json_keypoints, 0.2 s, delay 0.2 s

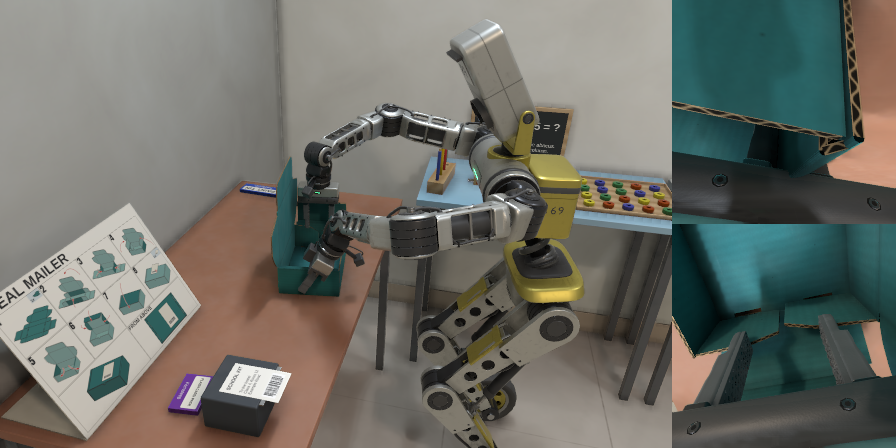R 519 -68 843, 0 2 -100, 100 -1 0, 57. L 533 165 786, 50 0 -86, 0 100 0, 10. Base. Camera 361 1294 1565, 7 -88 -47, -100 -8 0
{"right": {"points": [519.4, -70.2, 962.7, 481.2, -67.7, 842.7, 557.8, -68.3, 842.8]}, "left": {"points": [472.5, 165.0, 889.1, 533.0, 179.6, 785.5, 532.9, 150.0, 785.5]}, "base": [0.0, 0.0, 0.000]}

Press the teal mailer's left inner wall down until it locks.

{"right": {"points": [519.8, -69.4, 950.8, 479.1, -67.8, 831.5, 555.9, -68.2, 830.0]}, "left": {"points": [473.6, 168.5, 863.0, 533.8, 183.1, 759.2, 533.8, 153.9, 759.2]}, "base": [-0.1, 0.0, 0.000]}
